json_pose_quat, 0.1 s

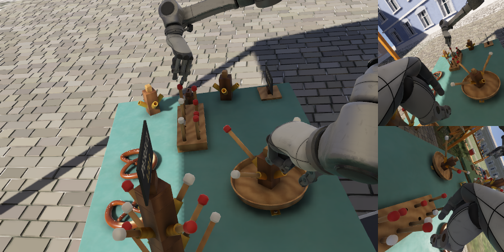R 629 -541 179, 36 10 -93, -26 97 0, 18, tips 15 26 134, 16 75 136, 7 47 80, -11 43 71. L 579 205 322, -8 -28 -96, -27 93 -25, 12, tips 15 -31 134, 16 -71 136, 7 -47 80, -11 -44 71. Base. Camera 835 669 772, -15 -83 -54, -96 26 -13
{"right": {"position": [0.629, -0.541, 0.179], "rotation": [0.190, -0.128, 0.973, 0.026], "gripper": 0.018, "thumb": [0.015, 0.026, 0.134], "index": [0.016, 0.075, 0.136], "middle": [0.007, 0.047, 0.080], "ring": [-0.011, 0.043, 0.071]}, "left": {"position": [0.579, 0.205, 0.322], "rotation": [0.058, 0.129, -0.980, 0.137], "gripper": 0.012, "thumb": [0.015, -0.031, 0.134], "index": [0.016, -0.071, 0.136], "middle": [0.007, -0.047, 0.080], "ring": [-0.011, -0.044, 0.071]}, "base": [0.000, 0.000, 0.000]}

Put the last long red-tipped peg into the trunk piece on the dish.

{"right": {"position": [0.628, -0.542, 0.161], "gripper": 0.019, "index": [0.016, 0.075, 0.135], "middle": [0.007, 0.047, 0.079], "ring": [-0.011, 0.043, 0.070]}, "left": {"rotation": [0.058, 0.129, -0.980, 0.138], "index": [0.016, -0.070, 0.136]}}
